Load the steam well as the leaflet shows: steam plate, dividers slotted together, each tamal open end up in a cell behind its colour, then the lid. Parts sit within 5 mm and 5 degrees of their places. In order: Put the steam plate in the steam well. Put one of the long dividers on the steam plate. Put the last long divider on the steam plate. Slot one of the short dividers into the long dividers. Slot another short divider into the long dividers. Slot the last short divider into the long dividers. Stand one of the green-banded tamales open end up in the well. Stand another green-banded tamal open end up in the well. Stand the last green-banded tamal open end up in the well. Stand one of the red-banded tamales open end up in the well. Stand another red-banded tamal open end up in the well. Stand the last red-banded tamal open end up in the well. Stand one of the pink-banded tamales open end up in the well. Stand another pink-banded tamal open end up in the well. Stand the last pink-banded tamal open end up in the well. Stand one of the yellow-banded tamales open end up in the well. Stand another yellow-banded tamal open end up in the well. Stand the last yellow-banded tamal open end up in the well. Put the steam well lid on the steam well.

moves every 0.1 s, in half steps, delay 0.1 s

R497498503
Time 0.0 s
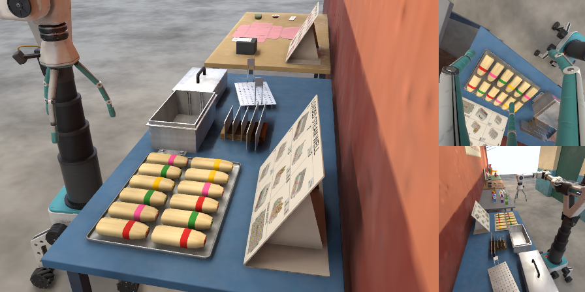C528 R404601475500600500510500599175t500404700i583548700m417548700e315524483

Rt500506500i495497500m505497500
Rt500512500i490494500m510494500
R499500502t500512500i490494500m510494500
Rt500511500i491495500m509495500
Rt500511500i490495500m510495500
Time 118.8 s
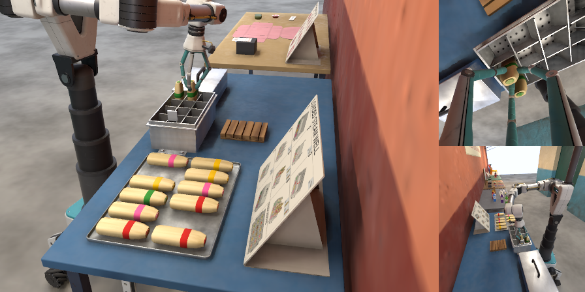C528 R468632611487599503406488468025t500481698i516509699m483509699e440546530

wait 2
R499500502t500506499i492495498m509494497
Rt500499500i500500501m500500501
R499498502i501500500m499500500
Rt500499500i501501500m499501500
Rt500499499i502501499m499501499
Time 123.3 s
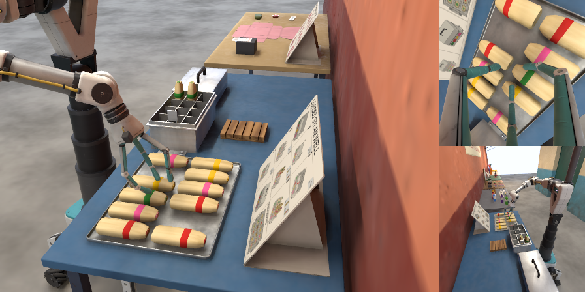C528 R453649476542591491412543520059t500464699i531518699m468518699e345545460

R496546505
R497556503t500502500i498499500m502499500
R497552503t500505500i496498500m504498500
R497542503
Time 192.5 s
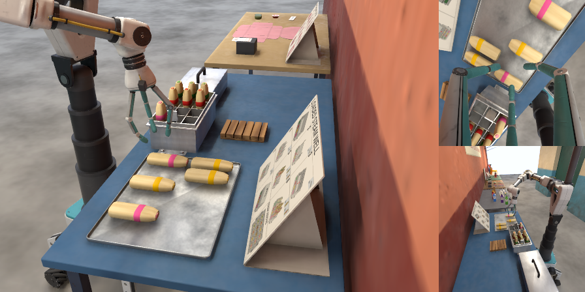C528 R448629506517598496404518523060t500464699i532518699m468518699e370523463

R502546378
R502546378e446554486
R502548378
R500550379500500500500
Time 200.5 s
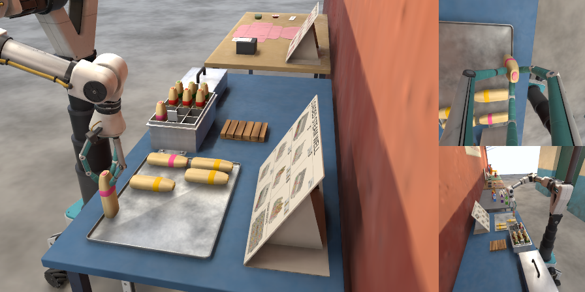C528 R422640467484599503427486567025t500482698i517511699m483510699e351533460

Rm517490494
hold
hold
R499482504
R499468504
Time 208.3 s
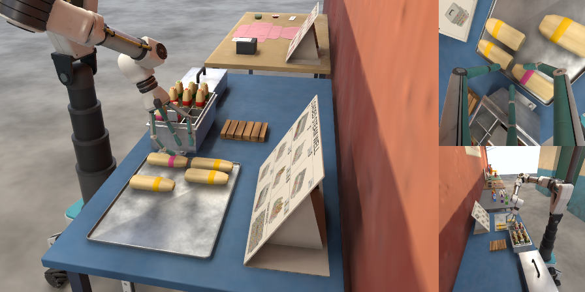C528 R464649526541591491412542521060t500464699i531518700m469518700e396531472

R496546502
R499556502t500502500i497498500m502498500
R499554502t500505500i495497500m504497500e507538504
R499544502m504497500e507526504
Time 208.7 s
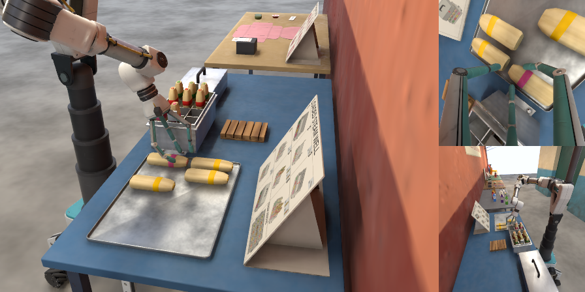C528 R464656526541591490412542520057t500465699i530517700m470517700e397535473

R499526502t500500501i499499500m501500500
Rt500503499i494497498m506498498
Rt500507498i489494497m511495497
hold
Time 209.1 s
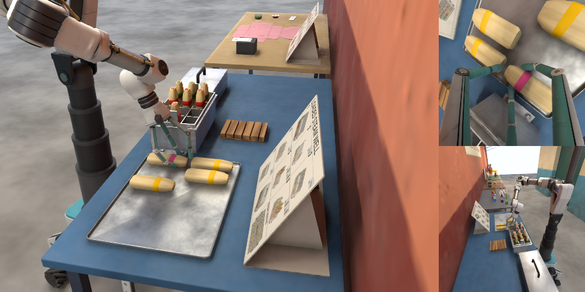C528 R464661526541591490412542520047t500471698i527514699m472514699e398539474

Ri490496498
hold
Rt500496502i499503501m502503501
Ri499504501m503503501
Rm503503501
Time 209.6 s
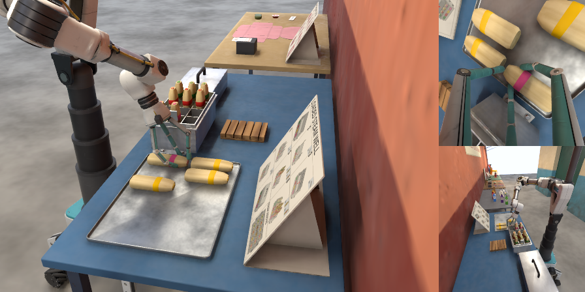C528 R464661526541591490412542520045t500473698i527513699m472513699e398539474

R499496504i497503500m504502500
R500482503502500504500m505502500
R503466503502498510500i496502500
R504446501502500513500i495501499m505501500
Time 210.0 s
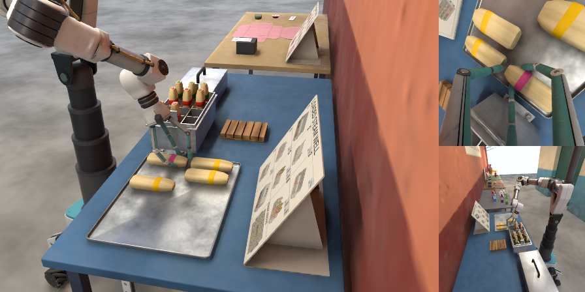C528 R464660526541591490412542520050t500471700i528516700m472516700e398539474

R504434501502500513500i495499499m505499499
R495428503504500514500m506498499e487444497
R481426507503500515500i494497498e483442496
R457432513503500515500m506497498e475448492
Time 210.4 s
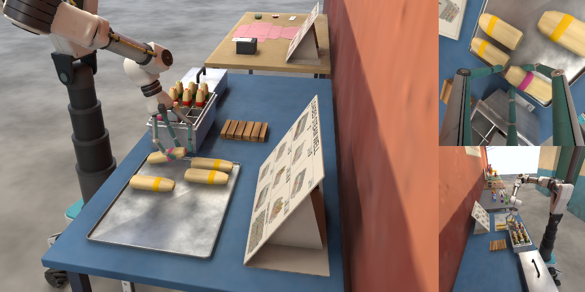C528 R463650526533594492408534521050t500471700i528518700m473517700e397528473

R436442519503500515500i494497498m506497498e466460487
R424458522503500515500m507497498e463470482
R422472520504500517500i494498499e468482486
R432484518504500517500i493498499
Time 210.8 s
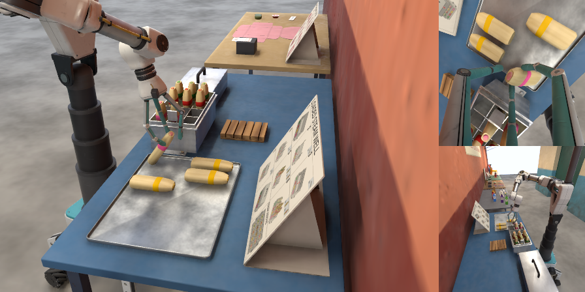C528 R453641529525597494406526521048t500471700i527515699m473515700e392522472

R443494514503500515500t500503500i497500500m503500500e476510488
R465500510502500510500t500505500i499501500m501500500
Rt500505500i499501500m501501500
Rt500505500i499501500m501501500
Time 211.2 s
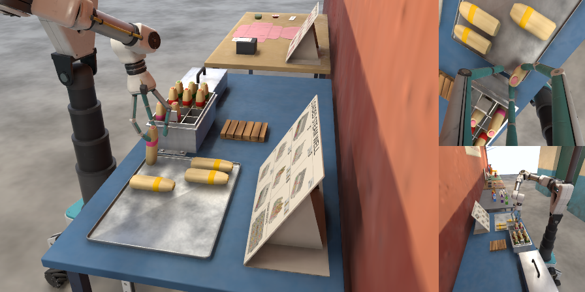C528 R444640531518598495404519522046t500474700i528515700m473515700e390523470

Rt500502499i494498499m505498499
Rt500505498i489495498m511495498
Rt500505498i488494497m512494497
hold
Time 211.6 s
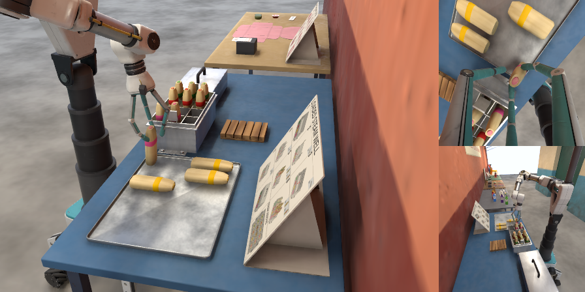C528 R443640531518598496404518522041t500479698i527513699m473513699e389523470

R500498503
hold
hold
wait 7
R499484502t500502499i486497497m513496497
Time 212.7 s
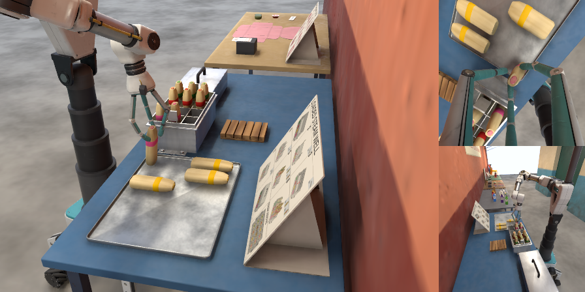C528 R444640531518598496404518522037t500483697i527511699m474511699e389523470

R499466504t500507498i481493495m519493495
R502434507t500507498i480493495m520493495
R505406510
R514386517m519495495e476442500
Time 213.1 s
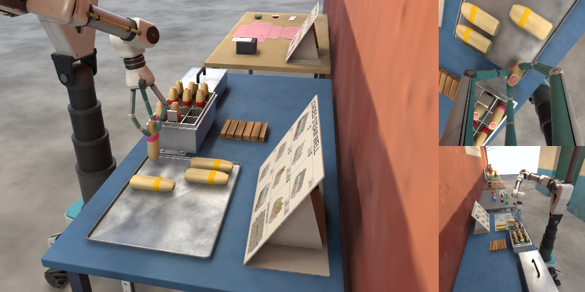C528 R444634531518598496404518522030t500489695i526508699m475508699e388521470

R522376527e490434512
R536378538e507436522
R546384550m520496495e524442531
R557394562e541448541
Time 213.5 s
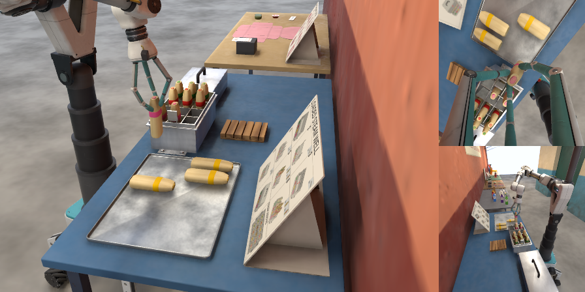C528 R448614535518598496404518522030t500489695i526508699m475507699e386510472

R566406570e555456547
R574426579e568464556
R579448583e576474562
R579480580
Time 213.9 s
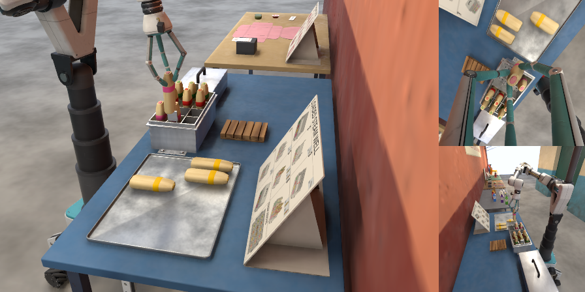C528 R459599546517598496404518522030t500489695i526508699m475507699e396502480

R570510573m520497495
R554546557
R539568541
R520570525
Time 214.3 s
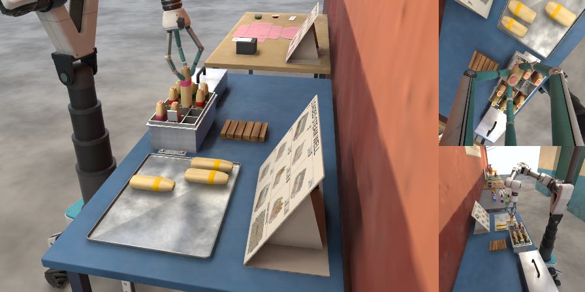C528 R471602558517598496404518522030t500489695i526508699m475507699e409502491

R508556512
R500530506
hold
hold
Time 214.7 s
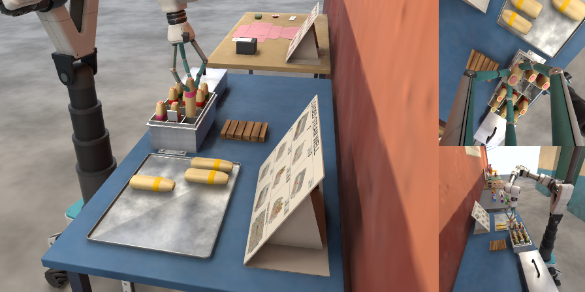C528 R473611560517598496404518522030t500489695i526508699m475508699e415507493

hold
R496524505500498497500
R492550506500496497500
R492584506i481495495e519540503
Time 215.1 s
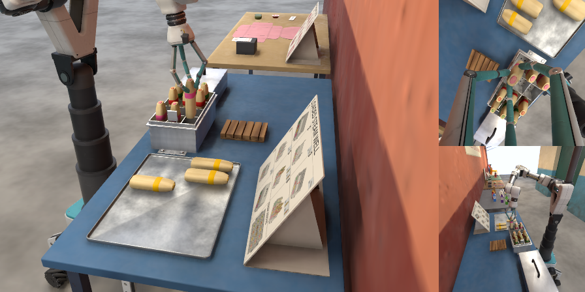C528 R473613560518598496404519521030t500489695i526508699m475507699e415508493

R496596505e523548507
R499592504e525550511
R499578504i480496495e519546506
R497552503
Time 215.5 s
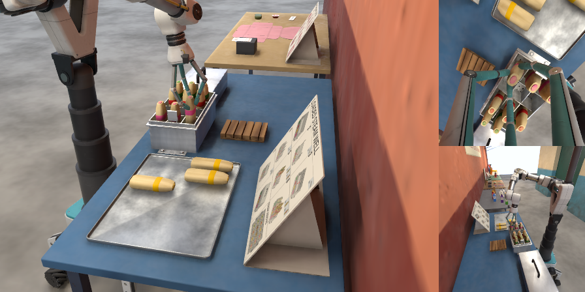C528 R472629560519598496404519520030t500489695i527508699m475508699e419515495

R497530503
R497514503
hold
hold
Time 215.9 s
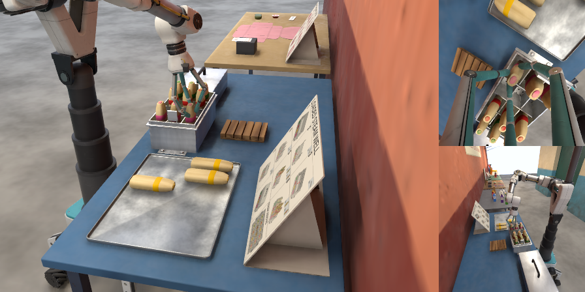C528 R472634560519598496404519520030t500489695i527508699m475508699e421519495

hold
R502502501i490498498m510498498
Rt500501500i500500501m500500501
Rt500499500i501501500m499501500
Rt500498500i501501500m499501500
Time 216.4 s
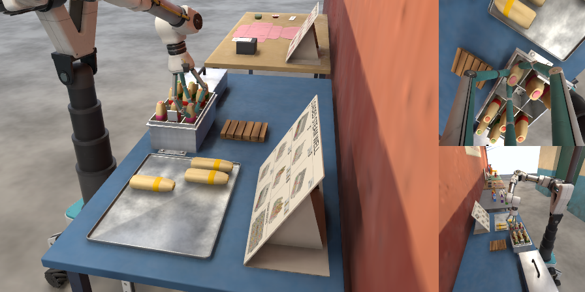C528 R472634560519598496404519520032t500489695i528508699m474507699e421519495

Rt500497500i501501500m499501500
Rt500497500i502502500m498502500
R500500503t500485502i506508500m494507500
R500496503t500482503i506510500m493510500
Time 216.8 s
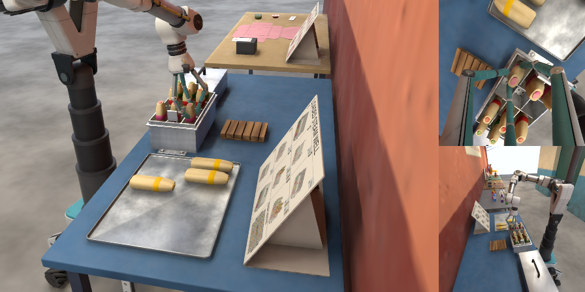C528 R472634560519598496404519520039t500485696i530510699m471510699e421519495

R500486503t500485503i502507500m497507500
R499470502t500492502m501503501
R499450502t500495501i498500501
R501434498i498499500m502500500
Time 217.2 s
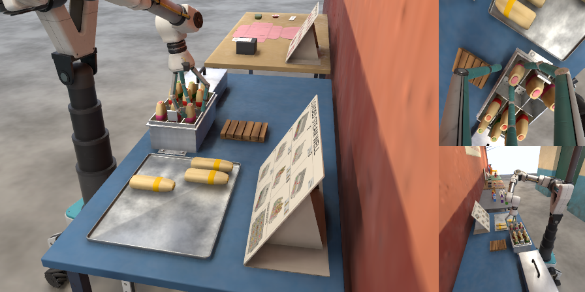C528 R472632560519598496404519520061t500466699i534519699m467518700e420519495

R512434486
R523442467i499500500
R541464440
R556486419e472510468
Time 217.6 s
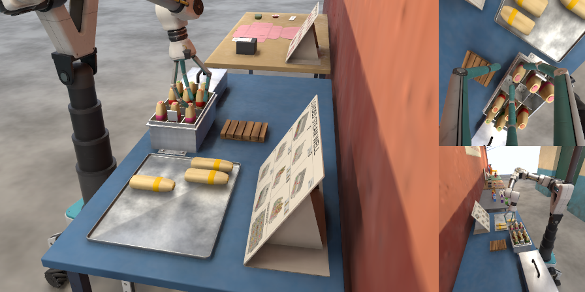C528 R475622556519598496404519520060t500464699i532518699m469518699e417514493

R566512407e479524472
R569534404
R565554408500502500500
R560566412
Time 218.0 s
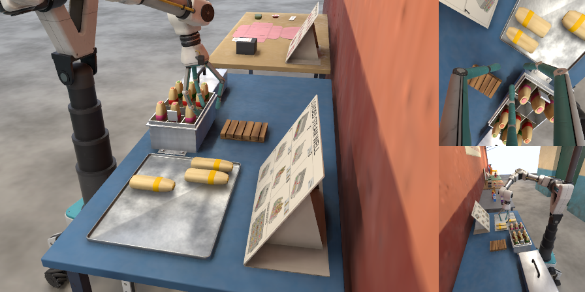C528 R486624541518598496404519520060t500464699i532518699m469518699e413516488

R556576419500502500500
R554582425
R550586432
R545582438
